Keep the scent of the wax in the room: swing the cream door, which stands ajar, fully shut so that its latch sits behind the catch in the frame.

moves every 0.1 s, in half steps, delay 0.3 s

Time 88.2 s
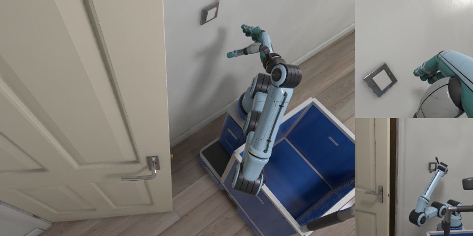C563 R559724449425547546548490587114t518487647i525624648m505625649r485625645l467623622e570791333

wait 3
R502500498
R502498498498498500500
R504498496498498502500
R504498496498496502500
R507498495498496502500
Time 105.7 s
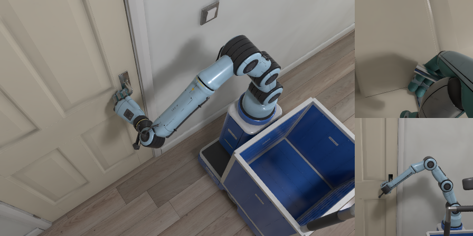C563 R446785416495561579416455529036t517527648i525582649m505581648r485585645l467588630e554702414

R469480488469500539500i500497499m499516503l500499500
R469476486469498541500i500499499m500517503
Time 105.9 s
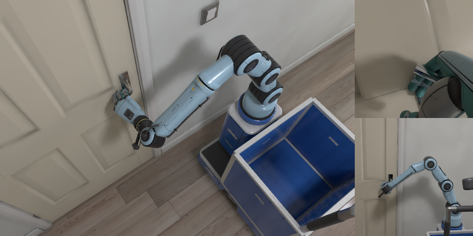C563 R445786416492563577418452531036t517527648i525582649m504580648r485585645l467588630e554702414

R469472488467498542500t500499500m500519503r501503500
R471468489469498543500i499501500m500520503
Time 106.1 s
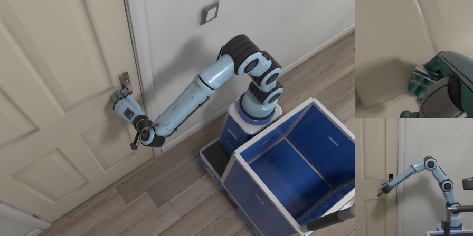C563 R443784414485568572424446536035t517527648i525581649m504579648r485584645l467589630e554702415

R473464491467498542500t500498500i499502501m500521503r500504500l500500501
R475460491469498541500m500522503r500504500
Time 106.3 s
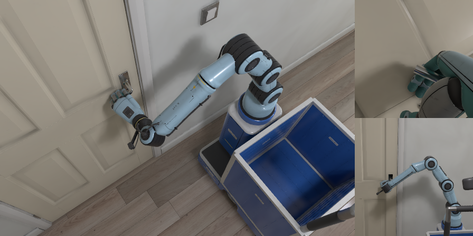C563 R440782412477572566430441540036t517527648i525582648m504580648r485584645l467588630e556701416

R481448492473498537500t501496500i500505501m500527502r500508500l500504500
R487434490478500530500t501499500i500501500m500525502r500505500l500501499
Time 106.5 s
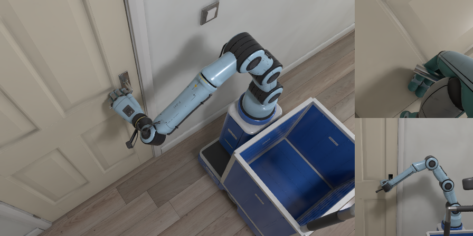C563 R438780411469574560437437545039t517526648i524584649m505581649r486585645l467588630e557700416

R500420482484498520500t500497500i500503500m500528501r500508500l500504499
R511412471t500499500i500500499r499505500l500501500
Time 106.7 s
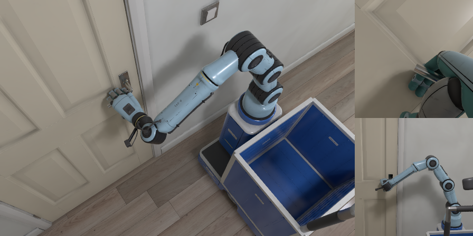C563 R436777409461575554443435550042t517525648i524587649m505582649r486587645l467589631e558700417

R525412459494494503500t500496500i500504500m499526500l500504500
R537416446494492497500t500493500i500507500m499521499r500503500l500506500
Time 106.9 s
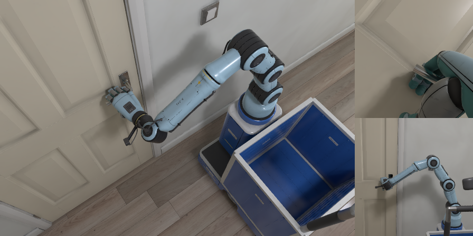C563 R436773408457575551447434553046t518524648i524588649m505586649r486590645l467590630e559699418

R546420433495490495500t500490500i500509500r500506500l500508500
R553420424495488495500t500489500i500510500m500494500r500509500l500510500
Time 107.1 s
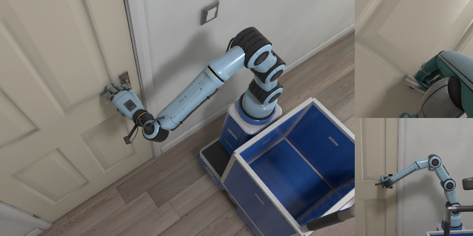C563 R437765405455575549449433554058t518522648i525589649m505607650r485594645l467593630e563697419

R560426414493488493500t500489500i500511500r500510500l500510499
R565432407493488493500t500489500i500511500m500495500r500510500l500509498
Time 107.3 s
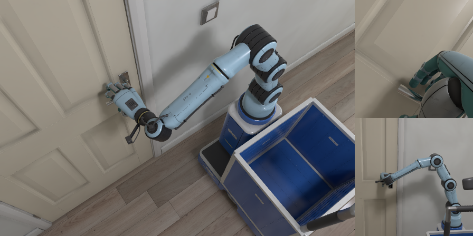C563 R439761402454575547447434554069t518518648i525594649m504615649r485595645l467597630e565696420

R568442403493488493500t500489500i500511500m500503500r500510500l500508497
R565452407495488493500t500489500i500511500m500508500r500511500l499509497
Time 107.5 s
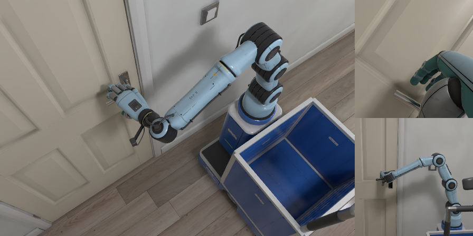C563 R445753394454577544444436553079t518509648i525602649m505610649r485603645l467606630e571693420

R555468424495490493500t500489500i500510500m500510500r500511500l499509496
R541480442t500490500i500509500m500511500r500509500l500509496
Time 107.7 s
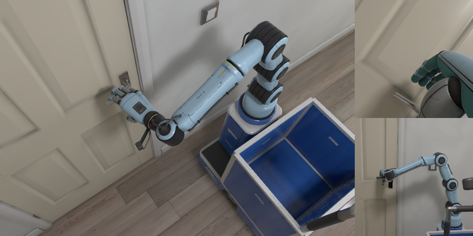C563 R450748386454579541441438552090t518502648i525610649m505610649r485610645l467611628e575692420

R524490467t500492499i500507499m500508500r500508500l500506497
hold
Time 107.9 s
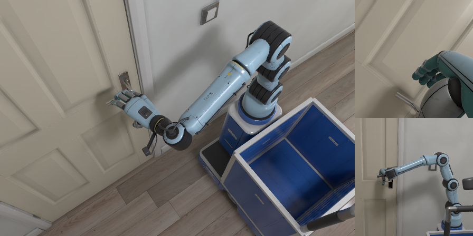C563 R455745379454580539439440551104t517495648i525617649m504616649r485617645l467617626e577691419

R505498495
hold
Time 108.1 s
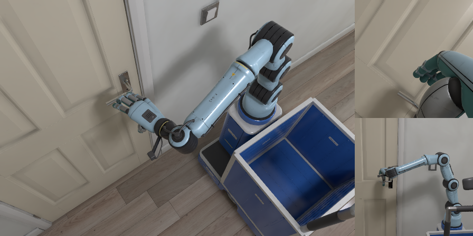C563 R458744375454581537438441551114t517489647i525623649m504623649r485623645l467622623e579691419

hold
R500500500
